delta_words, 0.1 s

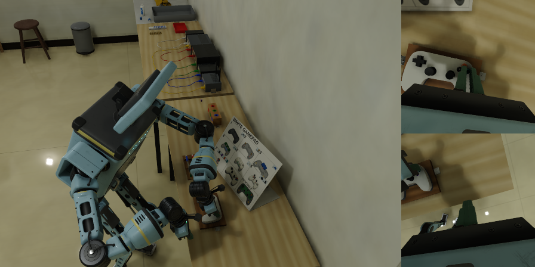R -18 1241 809, 35 93 4, 13 0 -99, 0. L 105 1309 979, 42 91 7, 20 -1 -98, 9. Base. Camera 1364, 1 64 77, 100 -2 0

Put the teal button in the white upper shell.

R right 0 L down 3 close 3 B500500500
